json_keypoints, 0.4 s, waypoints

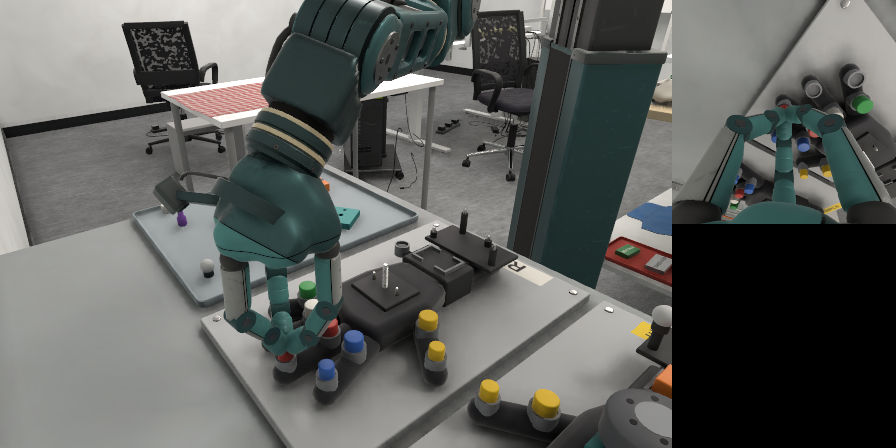R 298 555 66, 2 3 -100, -64 -77 -4, 0, tips 0 -5 153, 7 4 153, -7 4 153. Base. Camera 211 845 332, 12 -88 -47, -99 -12 -3
{"arm": {"points": [294.8, 551.0, 185.7, 303.9, 562.6, 66.2, 291.1, 547.2, 65.4], "thumb": [0.0, -5.4, 152.6], "index": [7.4, 4.2, 152.5], "middle": [-7.1, 4.1, 152.5]}, "base": [0.0, 0.0, 0.000]}

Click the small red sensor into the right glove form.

{"arm": {"points": [297.2, 555.1, 183.8, 316.1, 577.3, 63.8, 278.6, 532.3, 63.8], "thumb": [0.0, 22.6, 132.7], "index": [-26.7, -15.8, 122.6], "middle": [26.0, -14.9, 122.5]}, "base": [0.1, 0.0, 0.000]}
